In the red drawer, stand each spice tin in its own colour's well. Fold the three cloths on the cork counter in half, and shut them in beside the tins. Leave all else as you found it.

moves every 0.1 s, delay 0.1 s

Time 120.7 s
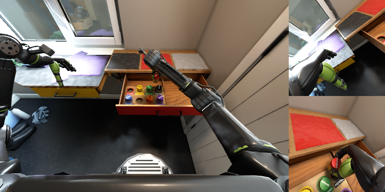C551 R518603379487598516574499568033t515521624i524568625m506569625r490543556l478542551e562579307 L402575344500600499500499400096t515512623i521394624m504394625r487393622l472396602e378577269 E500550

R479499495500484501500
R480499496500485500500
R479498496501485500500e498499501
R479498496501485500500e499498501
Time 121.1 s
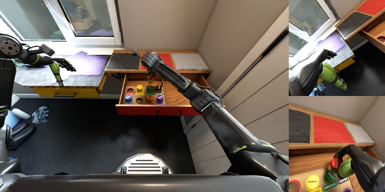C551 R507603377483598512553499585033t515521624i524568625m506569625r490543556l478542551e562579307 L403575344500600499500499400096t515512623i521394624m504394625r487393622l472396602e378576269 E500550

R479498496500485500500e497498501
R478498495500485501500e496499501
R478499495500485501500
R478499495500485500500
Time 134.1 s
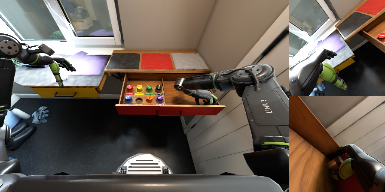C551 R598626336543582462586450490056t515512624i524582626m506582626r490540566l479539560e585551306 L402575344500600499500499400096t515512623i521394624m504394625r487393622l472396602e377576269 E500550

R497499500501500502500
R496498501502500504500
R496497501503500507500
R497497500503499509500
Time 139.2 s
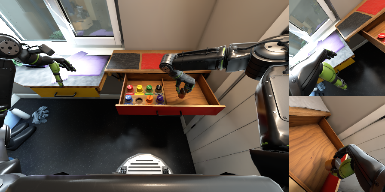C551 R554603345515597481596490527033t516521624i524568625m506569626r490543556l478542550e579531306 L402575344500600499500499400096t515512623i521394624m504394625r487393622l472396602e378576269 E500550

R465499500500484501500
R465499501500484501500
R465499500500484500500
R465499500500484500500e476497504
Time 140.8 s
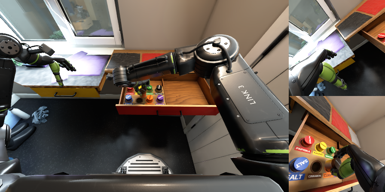C551 R494605347524597500539490592033t516521624i524568625m506569626r490543556l478542550e544537311 L403575344500600499500499400096t515512623i521394624m504394625r487393622l472396602e378576270 E500550

R490522499e492531503
R497522499e499529502
R500517499e501526502
R501510499
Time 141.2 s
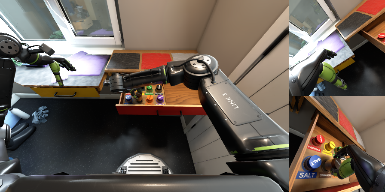C551 R491615347524597500538491592033t516521624i524568625m506569626r490543556l478542550e543549312 L403575344500600499500499400096t515512623i521394624m504394625r487393622l472396602e378576269 E500550

hold
hold
hold
R502499500
R503500500e503506500
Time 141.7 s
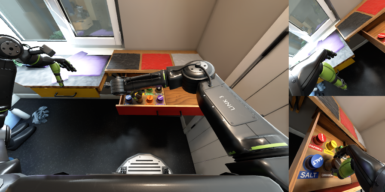C551 R491616347524597500538490592033t516521624i524568625m506569626r490543556l478542550e543551312 L403576344500600499500499400096t515512623i521394624m504394625r487393622l472396602e378577269 E500550

R502501499e502511500 Le501502502
R501502499t500519496m499491497e500512500
R501504499e499511500
R501504499e501512499
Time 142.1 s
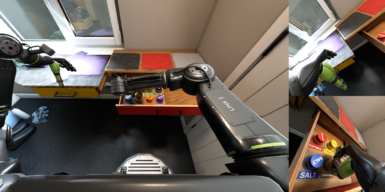C551 R491616347524597500538490592033t515521624i524568625m506569626r490543556l478542550e544554312 L403575344500600499500499400096t515512623i521394624m504394625r487393622l472396602e378576270 E500550

R501506499e500512499
R501507500e499510499
R500509499e498511499
R500505499e498509499
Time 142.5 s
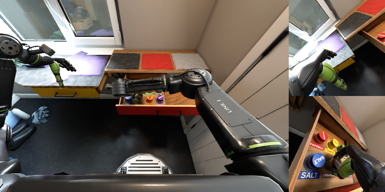C551 R492620347524597500538490592033t515521624i524568625m506569626r490543556l478542550e544559312 L403575344500600499500499400096t515512623i521394624m504394625r487393622l472396602e378576270 E500550

R501503499e499507499
hold
hold
hold
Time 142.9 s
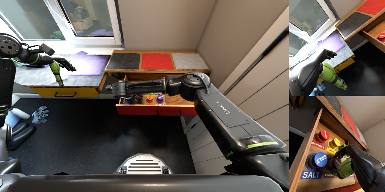C551 R491622348524597500538490592034t515520624i524568625m506569626r490543556l478542550e544561312 L403575344500600499500499400096t515512623i521394624m504394625r487393622l472396602e378576270 E500550

Rt500509498i499496499m500495498
Rt500499500i500499500m500499500
Rt500498500i500502500m500502500
Rt500497500i500504500m500504500
Rt500491500i500513500m500512500r500499502l500499501
Rt500490500i500513500m500512500r500497503l500498505
Rt500495500i500509500r500498506l500499504
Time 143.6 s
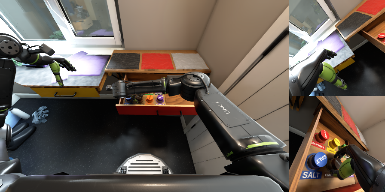C551 R492622348524597500538490592049t515513625i524577626m506578626r490542557l478541551e544561312 L403575344500600499500499400096t515512623i521394624m504394625r487393622l472396602e378576270 E500550

Ri500503500r500499504l501498504
Rm501500500l501499504
Rt500501500r500500502l501499504
Rr500500502l500501503
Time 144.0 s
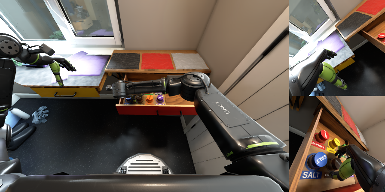C551 R492622348524597500538490592058t515511625i524583626m506583626r490541562l479539557e544561312 L403575344500600499500499400096t515512623i521394624m504394625r487393622l472396602e378576270 E500550

Rr500500502l500500502
Rr500500502
Rr500500502
Rr500500502
R501497499 L501497499
R501492499e499494500 L501491499e500493499
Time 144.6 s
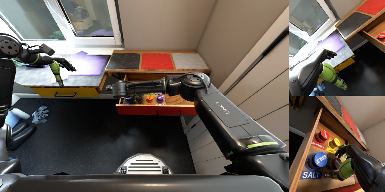C551 R492621347524597500538490592057t515511625i524583626m507582626r490540566l478539560e544561312 L403575344500600499500499400096t515512623i521394624m504394625r487393622l472396602e378576270 E500550

R501484499e498486500 L501484499e500485499
R500478500e498479500 L501477499e500479499
R501473499e499476500 L501473499e500476501
R501472499e499476500 L501472499e500476502
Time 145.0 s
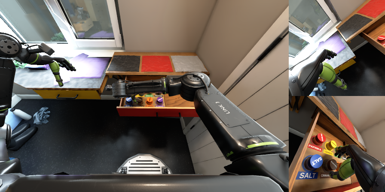C551 R491621347524597500538490592057t515511625i524583626m507582626r490540566l478539560e544561312 L403574344500600499500499400096t515512623i521394624m504394625r487393622l472396602e378576270 E500550

R501476499e499479500 L501476499e500479501
R501480499e498481500 L501479499e500481499
R501479499e498480500 L501478499e500480499
R501476499e498478500 L501476499e500478500
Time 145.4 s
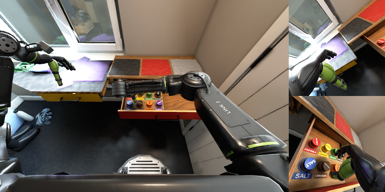C551 R492620347524597500538490592057t515511625i524583626m507582626r490540566l478539560e545561312 L403574344500600499500499400096t515512623i521394624m504394625r487393622l472396602e378576270 E500550

R501478499e498479500 L501478499e499479499
R501480499e498481500 L501480499e499481499
R500484499e498484499 L501484499e500484498
R500491499e498489499 L501491499e500489496
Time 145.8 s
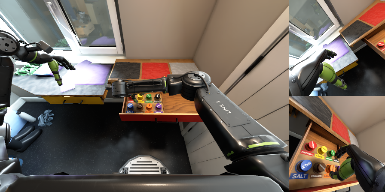C551 R491620347524597500538490592057t515511625i524583626m507582626r490540566l478539560e545561312 L403574344500600499500499400096t515512623i521394624m504394625r487393622l472396602e378576270 E500550

hold
hold
hold
hold
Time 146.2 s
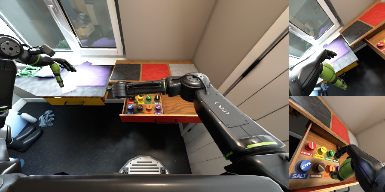C551 R491622347524597500538490592057t515511625i524583626m507582626r490540566l478539560e544562311 L403576344500600499500499400096t515512623i521394624m504394625r487393622l472396602e378577269 E500550

hold
B504500500
B514499500
B527498500
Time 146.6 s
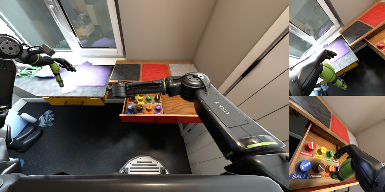C551 R491622348524597501538490592057t515511625i524583626m507582626r490540566l478539560e545562313 L403575345500600500500500400096t515512623i521394624m504394625r487393622l472396602e378577271 E500550

B538496499
B546496499
B551496499
B552496499
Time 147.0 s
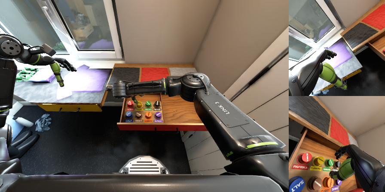C551 R491622348524597500538490592057t515511625i524583626m507582626r490540566l478539560e544562312 L403576344500600499500499400096t515512623i521394624m504394625r487393622l472396602e378577270 E500550

B549495499
B543496499
B535497499
B524498500
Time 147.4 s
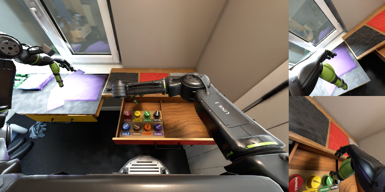C551 R491622346524597500538491592057t515511625i524583626m507582626r490540566l478539560e544562310 L403576343500600499500499400096t515512623i521394624m504394625r487393622l472396602e378577268 E500550

B512499500
hold
hold
hold
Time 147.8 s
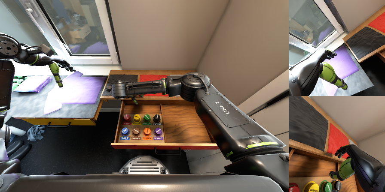C551 R491622347524597500538490592057t515511625i524583626m507582626r490540566l478539560e544562311 L403575343500600499500499400096t515512623i521394624m504394625r487393622l472396602e378577269 E500550

hold
hold
hold
hold
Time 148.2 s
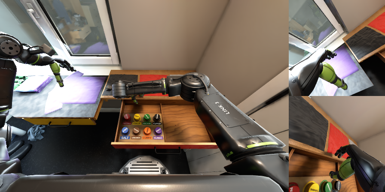C551 R491622347524597500538490592057t515511625i524583626m507582626r490540566l478539560e544562311 L403576344500600499500499400096t515512623i521394624m504394625r487393622l472396602e378577269 E500550

R501498498
hold
R501499499
hold
Li501500500r500513502l500503502
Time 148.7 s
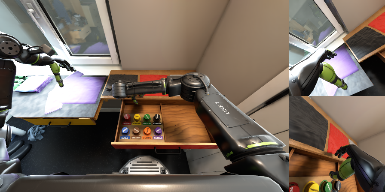C551 R491622347524597500538490592057t515511625i524583626m507582626r490540566l478539560e544562312 L403575344500600499500499400096t515512623i521394624m504394625r487393622l472396602e378577269 E500550

Li502500500m501500500r501546492l502524507
Li502500500m502500500r502561468l506556494
Lr502548450l507560465
Lr502520459l504536454
